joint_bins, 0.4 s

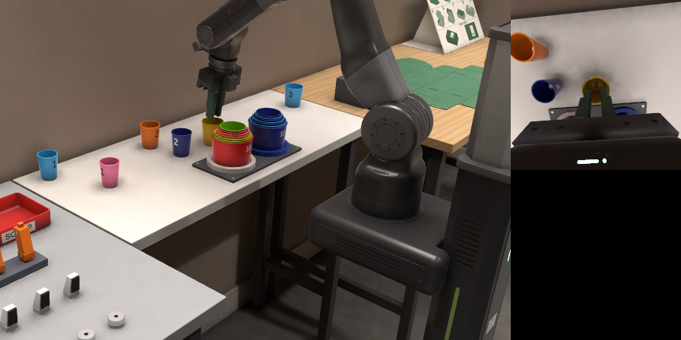R joints -8 36 94 -2 41 8, 557 -3 885, 16 0 -99, 1 -100 0, 16. Torso joints 414. Base. Camera -489 1200 1478, 54 -72 -42, -78 -62 6

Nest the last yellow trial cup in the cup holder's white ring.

128 135 131 128 119 128 37 128 128 128 128
